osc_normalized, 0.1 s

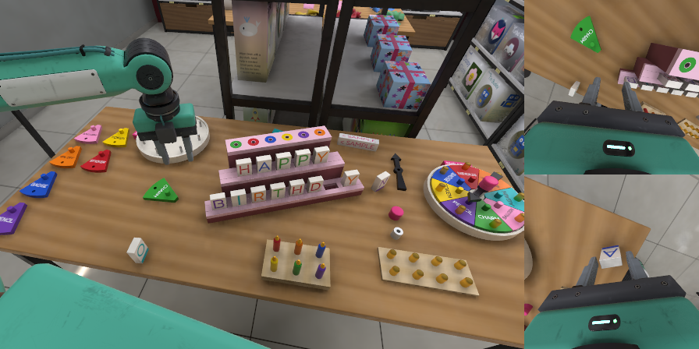R 443 -521 851, -1 0 -100, -79 -62 1, 54. L 470 335 987, 0 1 -100, 50 -87 -1, 42. Base. Camera 129 24 1389, 64 21 -74, 31 -95 0

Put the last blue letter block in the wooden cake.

[-0.002, 0.003, 0.000, 0.000, 0.000, 0.000, 0.50, 0.000, 0.000, 0.000, 0.000, 0.000, 0.000, 0.24, 0.000, 0.000, 0.000]
